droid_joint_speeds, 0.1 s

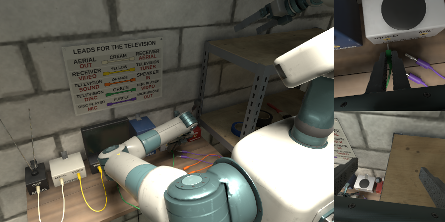R joints 3 126 33 120 105 -53 -127, 551 -331 621, 79 14 -59, 7 -99 -14, 128. L joints 63 10 -81 96 -143 92 81, 641 -52 44, 44 0 -90, 0 -100 0, 11. Torso joints 811. Base. Camera -127 425 817, 74 -43 -52, -48 -87 3

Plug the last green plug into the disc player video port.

[0.00, 0.00, 0.00, 0.00, 0.00, 0.00, 0.00, 0.00, 0.02, -0.01, 0.01, -0.06, 0.02, -0.03, -0.04, 1.00, 0.000, 0.000, 0.000, 0.00]
